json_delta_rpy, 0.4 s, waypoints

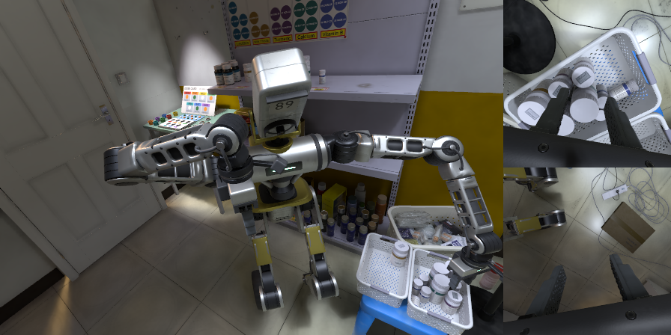R 340 -135 1072, 0 0 -100, 100 9 0, 57. L 338 524 581, 0 -1 -100, 9 -100 1, 46. Base. Camera 729 -116 1448, -85 2 -53, 12 98 -15

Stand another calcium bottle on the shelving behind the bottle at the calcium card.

{"right": {"position": {"x": -0.1, "y": -0.1, "z": 0.0}}, "left": {"position": {"x": -1.0, "y": 6.4, "z": -78.0}, "rotation": {"roll": 0.5, "pitch": -0.3, "yaw": -0.4}}, "base": {"forward": -0.3, "left": 0.0, "turn_left": 0.0}}
